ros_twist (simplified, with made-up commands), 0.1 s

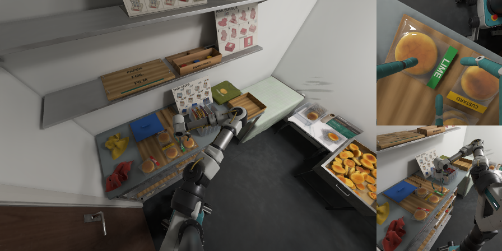R 238 -490 78, -7 4 -100, 66 75 -1, 89, tips 0 -51 199, 44 25 200, -44 25 200. Base. Head -68 56. Camera 15 -77 1054, 21 -51 -83, -93 -37 0

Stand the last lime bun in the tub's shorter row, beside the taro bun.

twist: {linear: {x: 0.000, y: 0.000, z: 0.000}, angular: {x: 0.00, y: 0.00, z: 0.00}}
gripper: {position: 0.090}
thumb: {thumb_x: 0.000, thumb_y: 0.000, thumb_z: 0.000}
index: {index_x: 0.000, index_y: 0.000, index_z: 0.000}
middle: {middle_x: 0.000, middle_y: 0.000, middle_z: 0.000}
cmd_vel: {linear: {x: 0.000, y: 0.000}, angular: {z: 0.00}}
head: {pan: 0.00, tilt: 0.00}
